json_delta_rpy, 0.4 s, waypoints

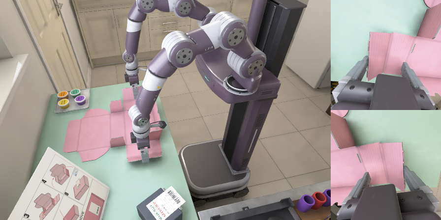R 461 -191 59, 0 7 -100, -1 -100 -7, 94. L 469 222 58, 1 -7 -100, -3 -100 7, 94. Base. Camera 475 818 833, -13 -72 -68, -98 20 -3

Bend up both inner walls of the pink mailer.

{"right": {"position": {"x": 0.0, "y": 18.6, "z": 10.5}, "rotation": {"roll": -3.4, "pitch": 0.1, "yaw": -0.2}, "grip": 0.45}, "left": {"position": {"x": -1.3, "y": -19.2, "z": 9.7}, "rotation": {"roll": 3.4, "pitch": 0.3, "yaw": 0.2}, "grip": 0.43}, "base": {"forward": -0.1, "left": -0.1, "turn_left": 0.0}}
